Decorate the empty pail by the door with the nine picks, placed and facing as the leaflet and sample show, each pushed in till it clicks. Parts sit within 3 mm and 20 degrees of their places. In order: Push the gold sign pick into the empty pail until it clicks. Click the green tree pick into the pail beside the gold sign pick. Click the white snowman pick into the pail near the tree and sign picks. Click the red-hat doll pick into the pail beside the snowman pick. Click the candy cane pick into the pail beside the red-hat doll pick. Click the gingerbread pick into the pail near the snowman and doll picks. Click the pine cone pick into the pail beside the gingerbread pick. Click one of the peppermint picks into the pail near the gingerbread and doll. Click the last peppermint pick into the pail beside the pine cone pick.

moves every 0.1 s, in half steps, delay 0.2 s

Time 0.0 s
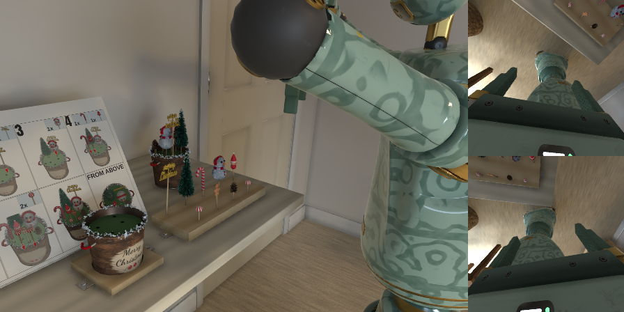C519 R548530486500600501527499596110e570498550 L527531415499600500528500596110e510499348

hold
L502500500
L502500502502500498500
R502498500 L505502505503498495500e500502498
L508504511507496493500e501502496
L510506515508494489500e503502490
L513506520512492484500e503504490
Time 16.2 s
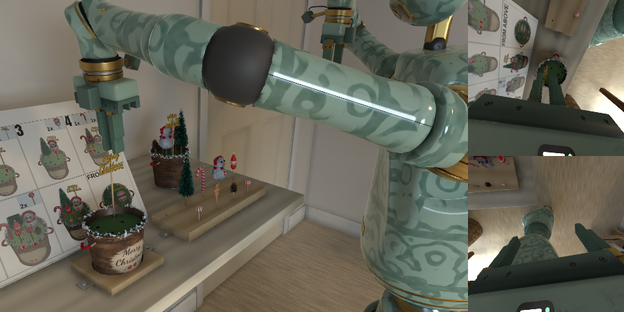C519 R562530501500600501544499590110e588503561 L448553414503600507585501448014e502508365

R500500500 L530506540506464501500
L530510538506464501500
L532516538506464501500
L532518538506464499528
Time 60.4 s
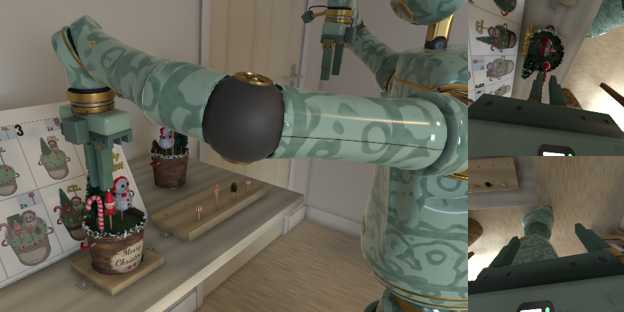C519 R562530500500600501544499590110e589502561 L447564394502600503585500447014e503521349

L541510546504462499500e503498493
L541510546506462499508
L542512548506462499500
L542512548506462501500
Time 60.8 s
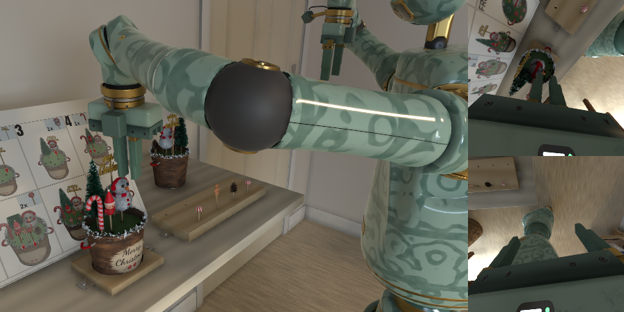C519 R562530501500600501544499590110e589503561 L456564405499600506596502473014e505517348

L542510548504462501500
L541510546504464499500
L539512547506464499500
L539512547506462499500
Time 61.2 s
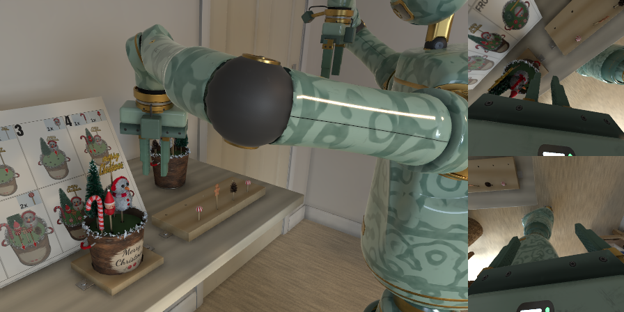C519 R562530500500600501544499590110e589503561 L466567417495599509600504505022e505516348

L541510546506462499500
L541510546504462501500
L541512546504462501500
L541512546506462499500
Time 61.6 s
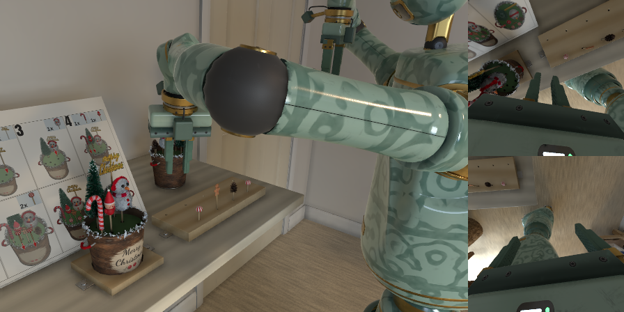C519 R562530501500600501544499590110e588503561 L475569427492599512594504533022e504514351

L541510546506462499500
L539510547504464499500
L539512547504464501500
L541516545504462501500
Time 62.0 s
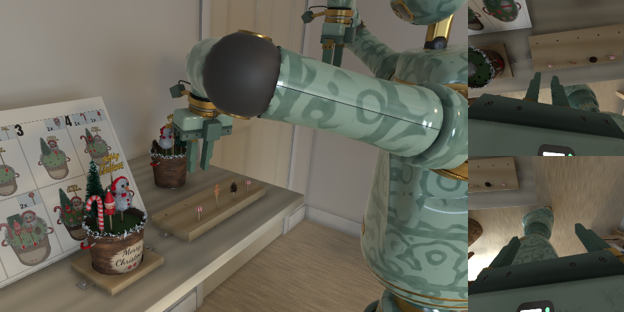C519 R562530500500600501544499590110e588503561 L483572437488598512581503559022e503511358

L539522545506462499500
L535530547506464499500
L524544539504472499500
L512548529502480502500
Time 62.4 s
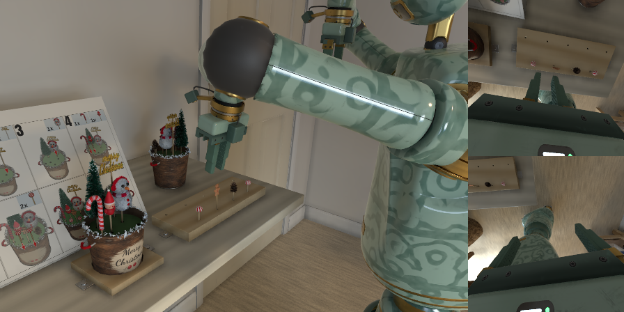C519 R562530501500600501544499590110e588502561 L492576447484598512561501579022e502508368

L504532514
L503510504502498500500
hold
hold
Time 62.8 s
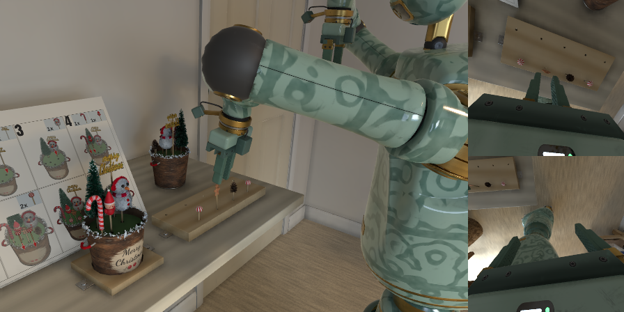C519 R562530501500600501544499590110e588503561 L494584452481598511551500586022e501510377

hold
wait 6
L496510501500504500500
L494522501498506502500
L494526501
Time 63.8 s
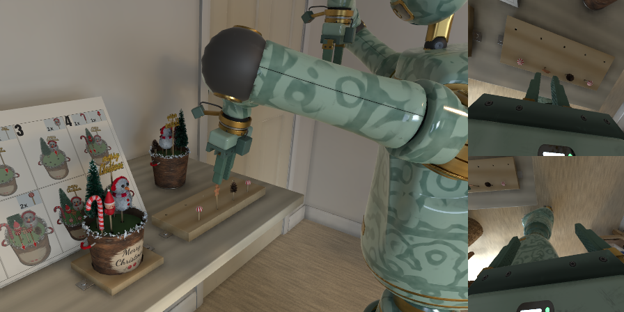C519 R562530501500600501544499590110e589503561 L494584452482598512551499586022e501510376

L496524503500502500500
L498514500
hold
hold
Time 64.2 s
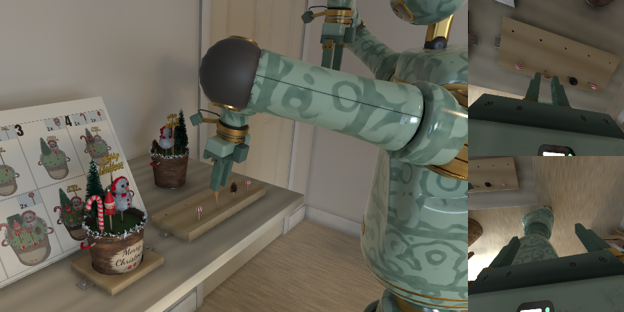C519 R562530501500600501544499590110e589503561 L493589453482598511554500584022e500514377

hold
L500498500500500500478
hold
hold
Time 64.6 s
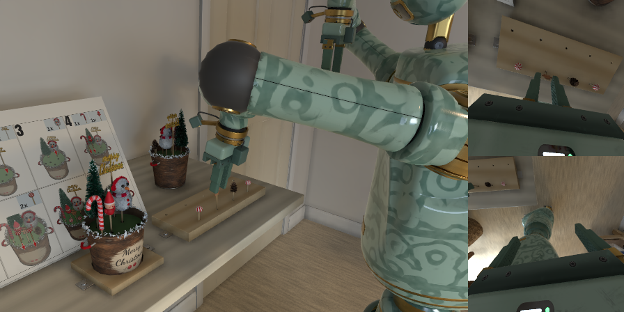C519 R562530501500600501544499590110e589503561 L493590453482598512554500584022e500515377

hold
L502488500
L502468500
L497450492
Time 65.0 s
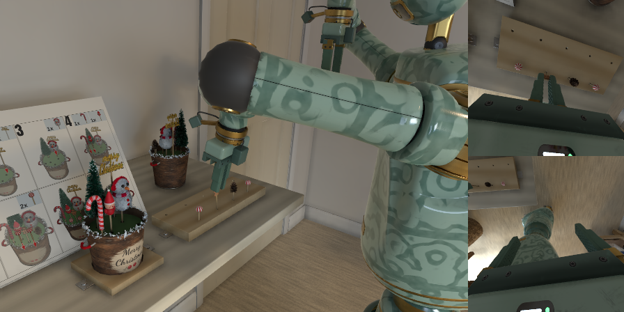C519 R562530501500600501544499590110e589503561 L492590453482598511554500584011e500515377

L489442481
L478448459
L464460435
L456468418
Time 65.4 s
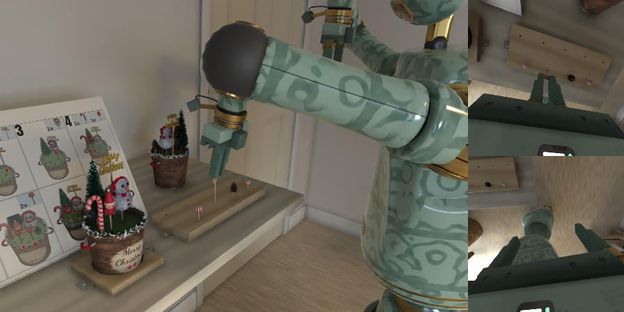C519 R562530501500600501544499590110e589503561 L491579450482598512554500584011e501509374

L455472412
L453472412498498502500
L453472414
L453472414
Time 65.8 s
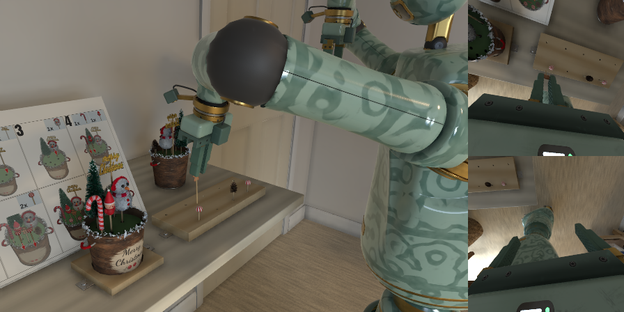C519 R562530500500600501544499590110e589503561 L481572432482598512554500584011e504508357

L453472412
L453474414
L451474416e524502456
L445478427
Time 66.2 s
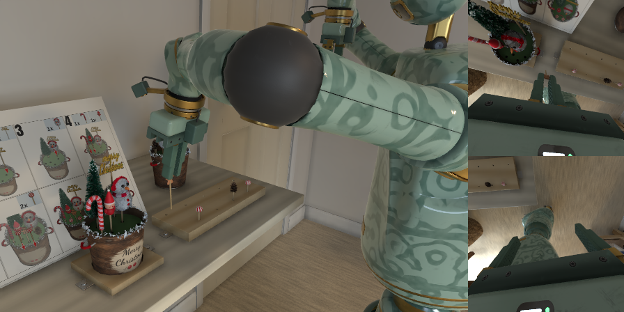C519 R562530501500600501544499590110e589503561 L471566413481598511553500585011e509509342

L435486445
L445506468498500502500
L468530489
L488534500
